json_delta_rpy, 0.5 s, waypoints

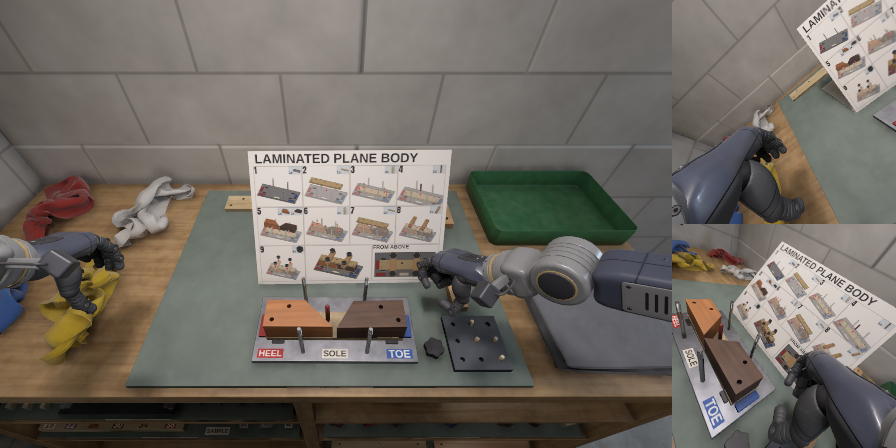R 431 -181 118, -6 21 -98, 87 49 5, 17, tips 17 24 107, 17 67 108, 6 43 74, -10 40 66, -21 39 60. L 402 379 204, 0 1 -100, -100 0 0, 66, tips 15 -6 124, 20 -87 125, 4 -88 125, -13 -88 122, -28 -90 109. Base. Head 0 46. Camera 113 1 644, 69 0 -72, 0 -100 0

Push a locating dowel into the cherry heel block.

{"right": {"position": {"x": -1.2, "y": -55.2, "z": -35.3}, "rotation": {"roll": -6.4, "pitch": -2.9, "yaw": 19.3}, "grip": 0.14, "thumb": {"thumb_x": -0.2, "thumb_y": 2.2, "thumb_z": -0.1}, "index": {"index_x": 0.0, "index_y": -1.0, "index_z": 0.0}, "middle": {"middle_x": 0.0, "middle_y": 0.5, "middle_z": 0.4}, "ring": {"ring_x": 0.0, "ring_y": 1.0, "ring_z": 0.0}, "little": {"little_x": 0.0, "little_y": 1.0, "little_z": -1.0}}, "left": {"position": {"x": -0.3, "y": -0.8, "z": 0.0}, "rotation": {"roll": -0.1, "pitch": 0.0, "yaw": 0.0}, "thumb": {"thumb_x": -0.1, "thumb_y": -0.2, "thumb_z": 0.0}, "index": {"index_x": 0.0, "index_y": -0.3, "index_z": 0.0}, "middle": {"middle_x": 0.0, "middle_y": -0.3, "middle_z": -0.1}, "ring": {"ring_x": 0.0, "ring_y": -0.3, "ring_z": -0.1}, "little": {"little_x": -0.1, "little_y": -0.4, "little_z": 0.0}}, "base": {"forward": 0.0, "left": -0.1, "turn_left": 0.0}}
